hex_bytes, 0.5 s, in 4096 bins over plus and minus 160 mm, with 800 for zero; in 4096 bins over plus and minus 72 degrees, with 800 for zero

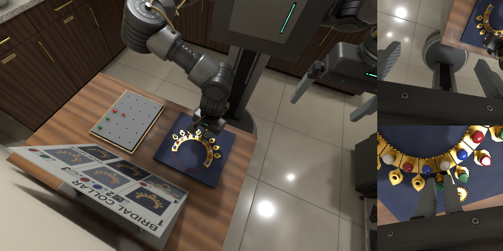R 87 641 351, 0 100 0, -81 -1 58, 12. L 294 297 234, 0 100 0, -93 0 37, 110. Base. Camera 679, 2 85 52, 100 -3 0

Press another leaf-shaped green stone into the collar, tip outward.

8018007FA7FE7FC7FFC05800800800800800800000800800800
